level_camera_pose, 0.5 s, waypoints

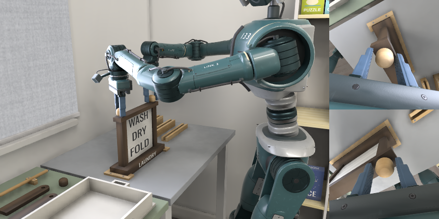R -62 318 1343, 0 100 1, 74 0 67, 42. L -167 316 1139, 0 100 0, -41 0 91, 42. Base. Camera 560, 0 26 96, 100 2 0
R485579586500600501574500567042 L458579535500600500459500591042 B500500500

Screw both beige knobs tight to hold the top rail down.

R485579586500600500508500600042 L458579535500600500408500539042
